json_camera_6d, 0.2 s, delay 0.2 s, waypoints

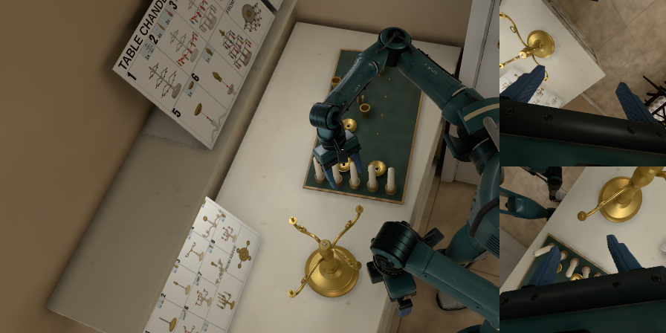R 258 24 1505, 35 71 61, -86 50 -9, 72. L 280 228 1102, 21 48 85, 22 83 -52, 110. Base. Camera 1626, -21 -48 -85
{"right": {"position": [0.258, 0.024, 1.505], "rotation": [0.370, 0.489, -0.790, -0.859, 0.504, -0.090], "gripper": 0.072}, "left": {"position": [0.280, 0.228, 1.102], "rotation": [0.954, -0.292, -0.068, 0.217, 0.829, -0.516], "gripper": 0.110}, "base": [0.000, 0.000, 0.000]}

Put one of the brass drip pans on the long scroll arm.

{"right": {"position": [0.313, -0.040, 1.578], "rotation": [0.184, 0.529, -0.829, -0.934, 0.357, 0.021], "gripper": 0.072}, "left": {"position": [0.281, 0.228, 1.102], "rotation": [0.954, -0.292, -0.067, 0.217, 0.828, -0.517], "gripper": 0.110}, "base": [-0.001, 0.000, -0.001]}
